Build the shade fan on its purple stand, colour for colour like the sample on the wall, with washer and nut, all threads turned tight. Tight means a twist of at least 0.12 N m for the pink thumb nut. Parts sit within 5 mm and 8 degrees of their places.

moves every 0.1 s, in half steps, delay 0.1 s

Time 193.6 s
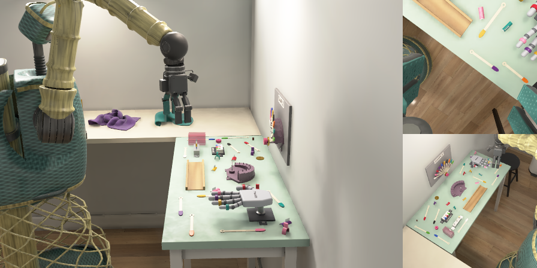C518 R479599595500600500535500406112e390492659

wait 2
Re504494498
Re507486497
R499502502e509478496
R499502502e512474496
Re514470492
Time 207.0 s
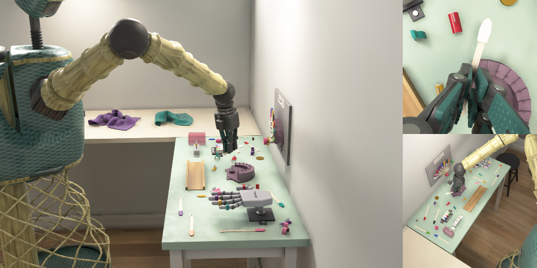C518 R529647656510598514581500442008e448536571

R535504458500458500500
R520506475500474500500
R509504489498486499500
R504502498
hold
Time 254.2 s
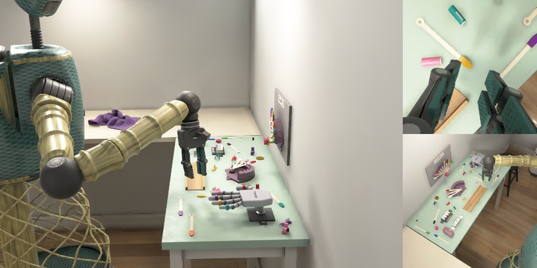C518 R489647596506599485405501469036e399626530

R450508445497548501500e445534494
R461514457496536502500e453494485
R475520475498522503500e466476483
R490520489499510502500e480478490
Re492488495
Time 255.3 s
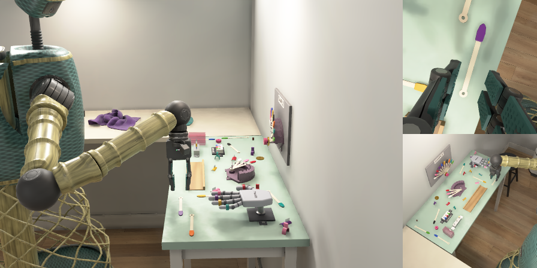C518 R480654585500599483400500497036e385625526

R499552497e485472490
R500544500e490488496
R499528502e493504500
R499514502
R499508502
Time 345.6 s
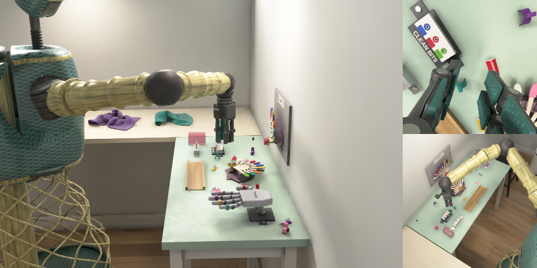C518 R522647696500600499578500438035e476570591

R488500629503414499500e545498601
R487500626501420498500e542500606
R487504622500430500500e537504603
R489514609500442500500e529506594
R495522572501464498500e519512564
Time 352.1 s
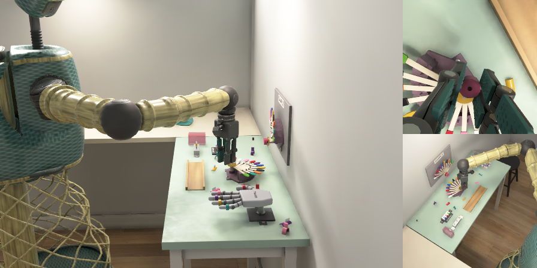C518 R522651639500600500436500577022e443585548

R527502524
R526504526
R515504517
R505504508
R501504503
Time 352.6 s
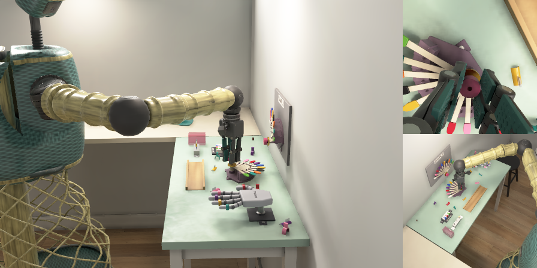C518 R527651643500600500436500577022e448584553

R499504502
hold
R499500502
R502500501
R502502501
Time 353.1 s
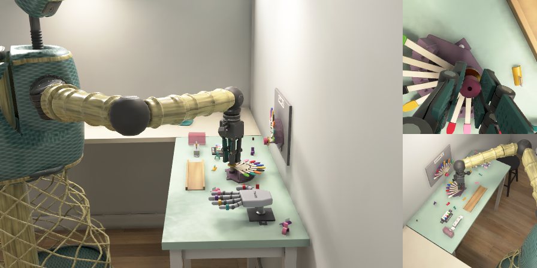C518 R527652643500600500436500577022e448584553

R498502499
R497502498
R496502500
hold
hold
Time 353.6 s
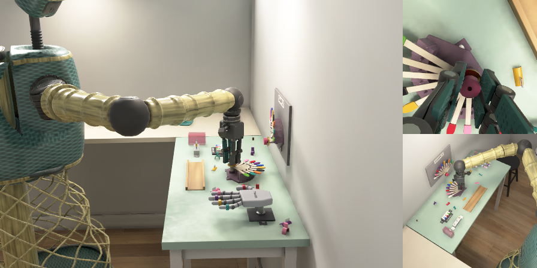C518 R527653643500600500436500577022e448584553

hold
R499502502
R501504503500504500500
R501502503500522500500
R499502502500544500500
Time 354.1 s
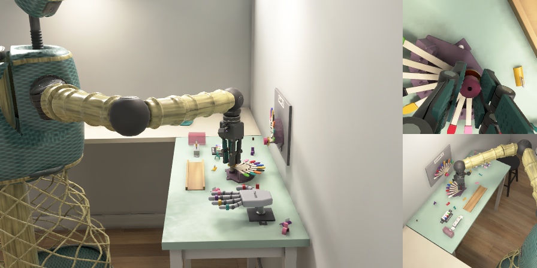C518 R527653643500600500441500581022e448584553

R499502502500572500500e502508501
R500502500500592500500
R500502500500602500500
R499502502500604500500
R499502502500602500500
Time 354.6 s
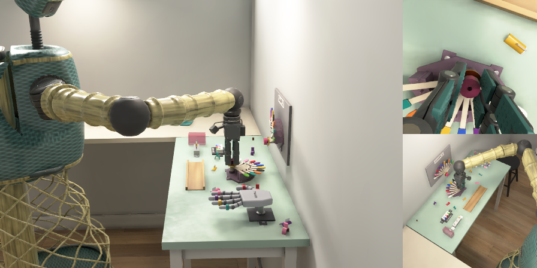C518 R527653643500600500518500598022e448584553

R500502500500602500500e500502500
R500502500500604500500
R500502500501604498500
R500502500501604498500e500502500
R500502500501604498500
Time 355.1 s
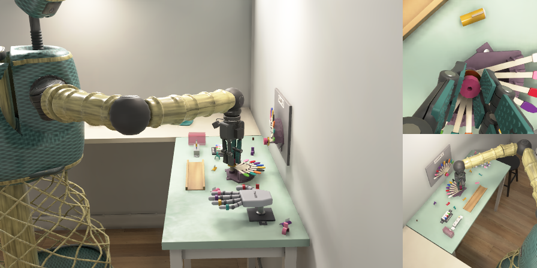C518 R527653643500600500590500543022e448584553

R500502500500602500500
R500502500500602500500e500502500
R499502502501604498500
R500502500500604500500
R499502502500604500500e502504501
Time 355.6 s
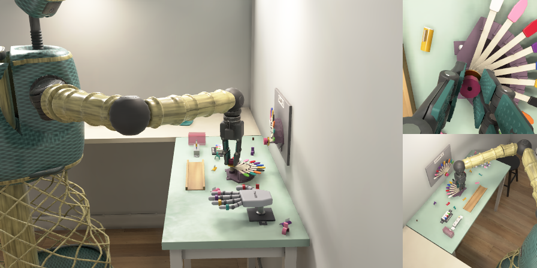C518 R527653643500600500587500452022e448583553

R497502501500604500500
R497502501500602500500
R497502501500602500500
R499502502500604500500e500502500
R499502502500602500500
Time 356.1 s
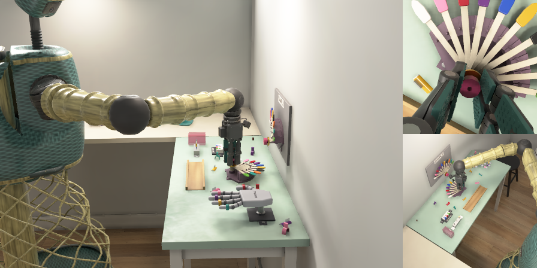C518 R527654643500600500511500401022e448583553

R499502502500602500500
R499502502500604500500e502504501
R499502502500604500500
R499502502500602500500
R499502502500602500500
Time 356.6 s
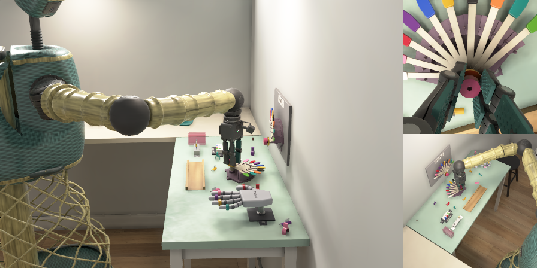C518 R527654643500600500426500433022e448583553

R499502502500602500500
R499502502500604500500e502506501
R499502502500604500500
R499502502500594500500
R499502502500574500500
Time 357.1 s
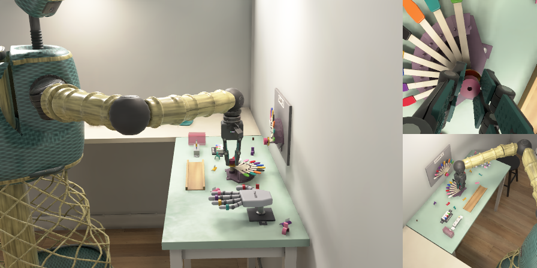C518 R527654643500600500402500518022e448583553

R499502502500550500500
R499502502500526500500
hold
hold
R499502502500478500513
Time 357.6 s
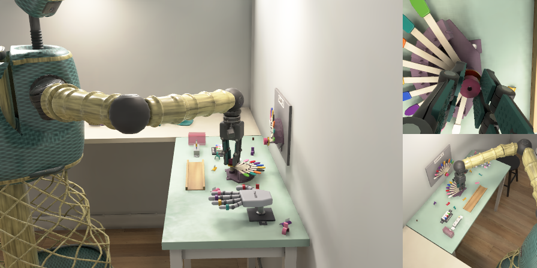C518 R527654643500600500409500541022e448582553

R499502502500452500500
R501500503500426500500e502506501
R501496503500408500500
R499498502500400500500
R499498502500398500500e500500500
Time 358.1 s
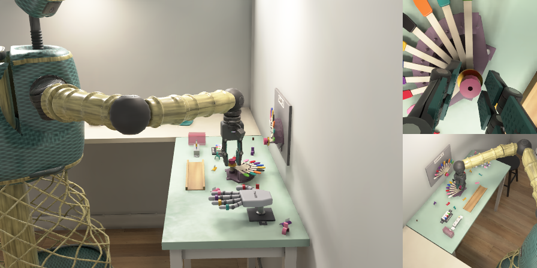C518 R527654643500600500404500473035e448583553

R497498501500398500500
R498498499500398500500
R500498500500400500500e502506501
R501498503500398500500
R499500502498398499500
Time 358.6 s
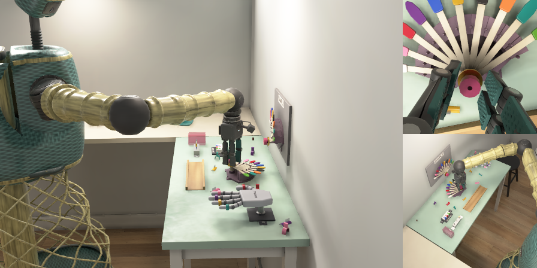C518 R527654643500600500466500406035e448583553

R499496502498398499500
R497496501500398500500e500504500
R500498500500398500500
R500500500500398500500
R499496502500398500500
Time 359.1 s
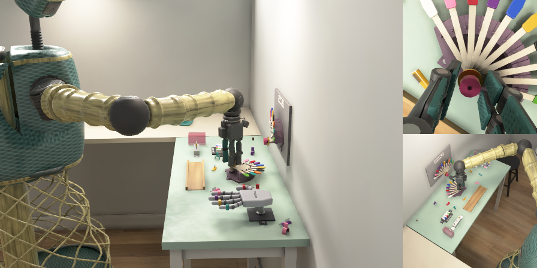C518 R527653643500600500557500418035e448583553

R499498502500398500500e502506501
R499498502498398499500
R500500500498398499500
R499498502500396500500
R499498502500398500500e500502500
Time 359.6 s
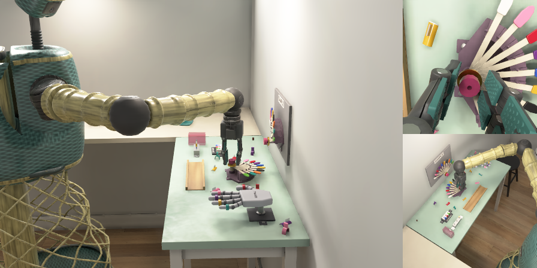C518 R527653643500600500600500499035e448583553

R499498502500398500500
R498498499500398500500
R500496500500398500500e502506501
R499498502498398499500
R499500502498398499500
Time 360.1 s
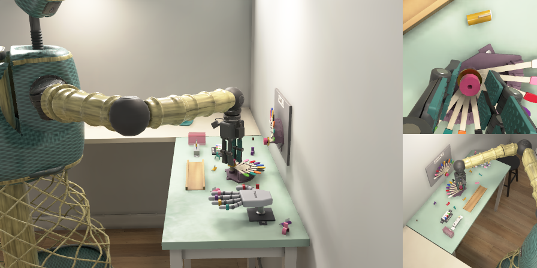C518 R527653643500600500559500581035e448584553

R499498502500398500500
R499498502500398500500e500502500
R499498502500398500500
R500498500499398502500
R500498500500408500465e500502500
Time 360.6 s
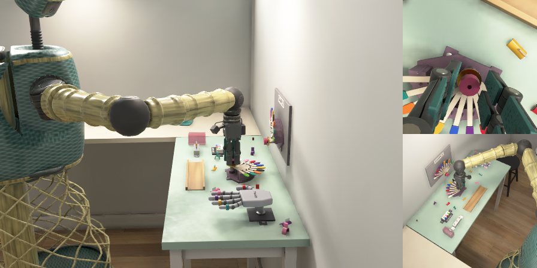C518 R527653643500600500468500595035e448583553

R499498502500426500500
R497498501500452500500
R499498502500478500500
hold
hold
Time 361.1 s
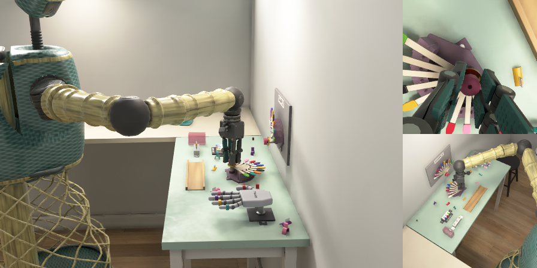C518 R527653643500600500435500576022e448584553

hold
R499498502500500500500
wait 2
R499498502500522500500
R499498502500548500500
R499498502500574500500e502506501
R499498502500592500500
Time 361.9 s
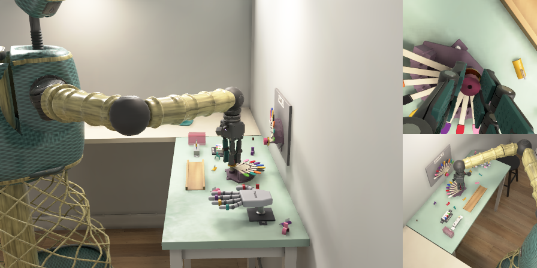C518 R527653643500600500462500593022e448584553

R499498502500600500500
R499498502500600500500
R499498502500602500500e500500500
R499498502500602500500
R499498502501602498500
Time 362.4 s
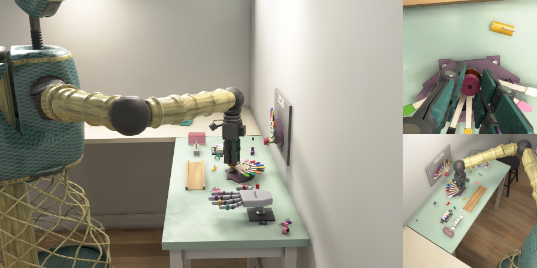C518 R527653643500600500552500585022e448584553

R499498502501602498500e500504500
R499498502500602500500
R499498502501602498500
R499498502501602498500
R499498502500602500500e500502500
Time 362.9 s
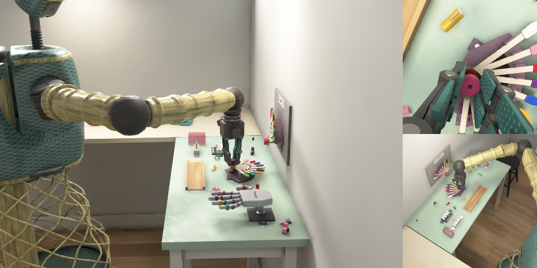C518 R527653643500600500600500507022e448583553

R499498502500602500500
R499498502500602500500
R499498502500602500500e500500500
R499498502500602500500
R499498502498602499500
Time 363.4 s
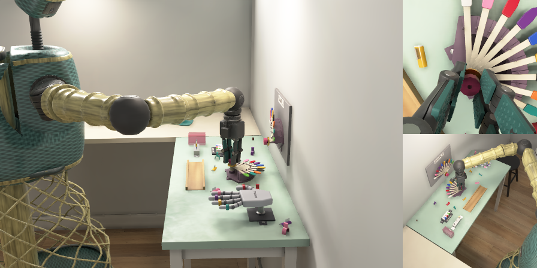C518 R527653643499600500564501423022e448583553

R499498502498602499500e498502496
R499498502498602499500
R500498500498604499500
R500498500498602499500
R500498500498602499500e500504500
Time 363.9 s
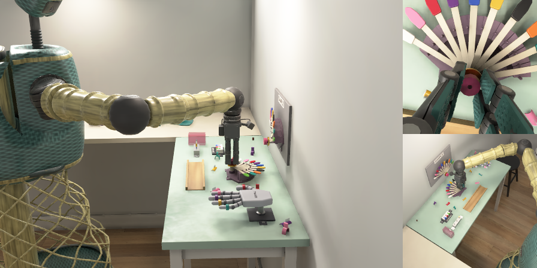C518 R527653643500600500474500403022e448583553

R500498500498602499500
R500498500500604500500
R500498500500602500500
R500498500500602500500e500500500
R500498500500602500500
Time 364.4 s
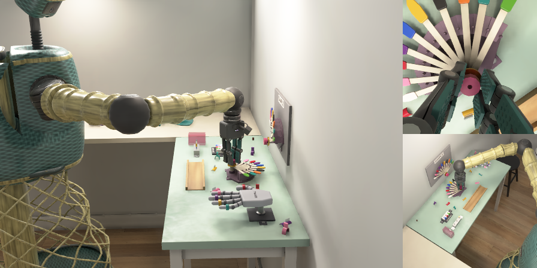C518 R527653643500600500406500465022e448583553

R500498500500602500500
R500498500500594500500e500500500
R500498500500574500500
R498498499500550500500
R498498499500524500500
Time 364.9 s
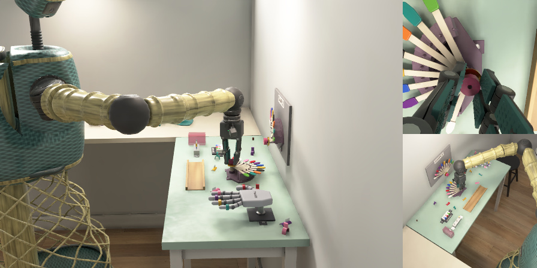C518 R527653643500600500407500538022e448582553

hold
hold
R500498500500476500513
R500498500500452500500
R500498500500426500500e502504501
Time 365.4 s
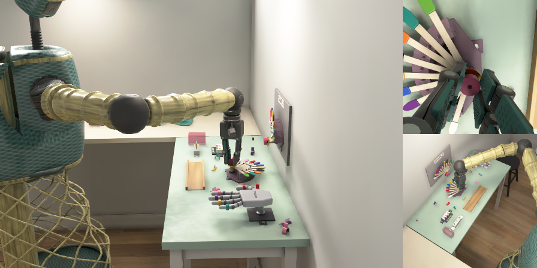C518 R527653643500600500403500525034e448582553

R497498501500406500500
R497500501500398500500
R499500502498398499500e502506501
R499498502498398499500
R499500502499398502500
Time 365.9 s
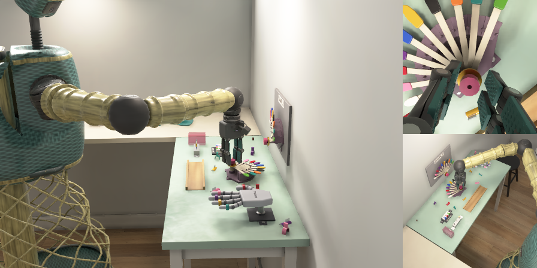C518 R527653643500600500421500439035e448583553

R499498502500398500500
R499498502500398500500e500502500
R499498502500398500500
R499500502500398500500
R499498502500398500500e500500500
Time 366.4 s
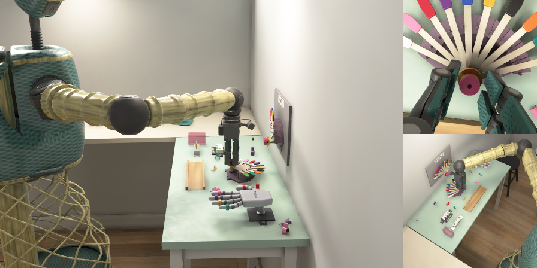C518 R527653643500600501504501400035e448583553

R499498502498398499500
R500500500498398499500e502506501
R500500500500398500500
R498500499499398502500
R499498502500398500500
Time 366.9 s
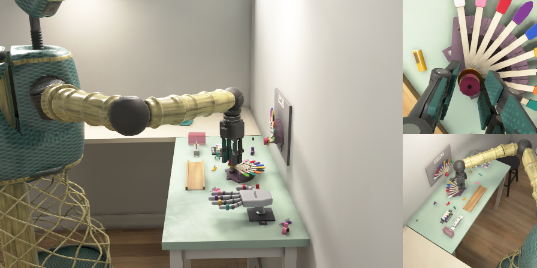C518 R527653643500600500584500445035e448583553

R500498504500398500500e502502501
R499498502500398500500
R500500500500398500500
R500498500500398500500e500504500
R499498502500398500500
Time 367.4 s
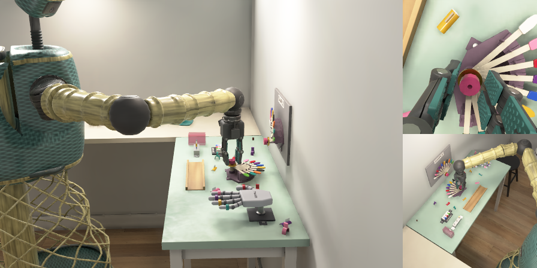C518 R527653643500600500593500537035e448583553

R499498502500400500500
R499498502500400500500
R499498502500398500500e498506496
R499500502500396500500
R500500500500398500500
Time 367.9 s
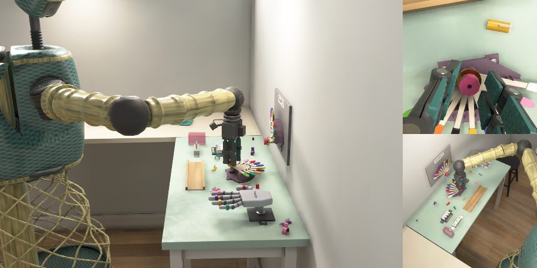C518 R527653643499600500524500597035e448584553

R500498500500398500500
R499498502500398500500e500502500
R499500502500408500465
R499500502500426500500
R499498502500450500500
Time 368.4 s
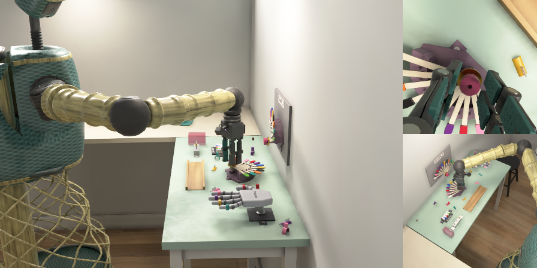C518 R527653643500600500443500582023e448584553

hold
R499498502500494500500
hold
hold
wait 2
R499498502500524500500
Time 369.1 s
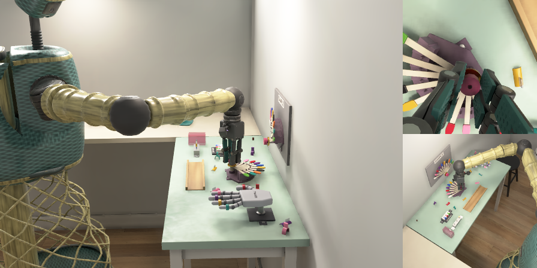C518 R527653643500600500434500575022e448584553

R499498502500548500500e498506496
R499498502500572500500
R499498502500592500500
R499498502500600500500
R499498502501602498500e498502499
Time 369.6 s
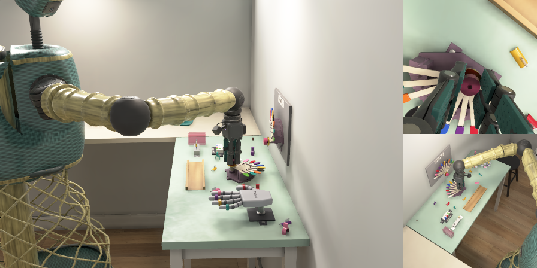C518 R527653643499600500489500599022e448583553

R499498502501602498500
R499498502500602500500
R499498502500602500500e500500500
R499498502500602500500
R499498502500602500500
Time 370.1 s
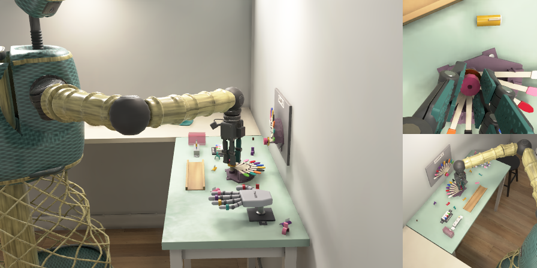C518 R527653643500600500574500567022e448584553

R499498502500602500500e502504501
R499498502500602500500
R499498502500602500500
R499498502500602500500
R499498502500602500500e500500500
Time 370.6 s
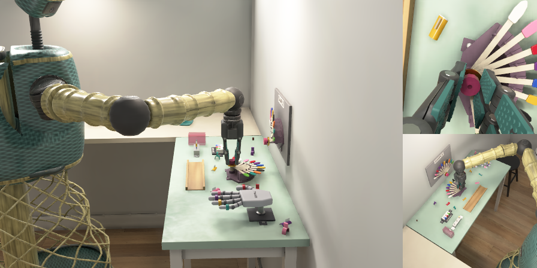C518 R527653643500600500598500479022e448583553

R499498502500604500500
R499498502500602500500
R499498502500602500500e500500500
R499498502500602500500
R500498500500602500500
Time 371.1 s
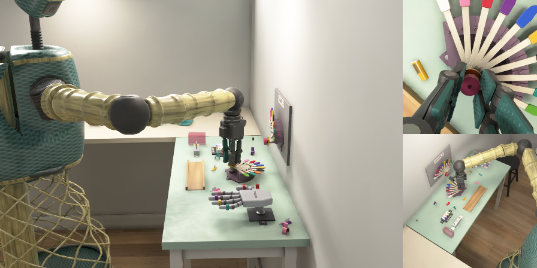C518 R527653643500600500539500408022e448583553

R500498500500602500500e502504501
R500498500500602500500
R500498500500602500500
R499498502500602500500
R500498500500602500500e500502500
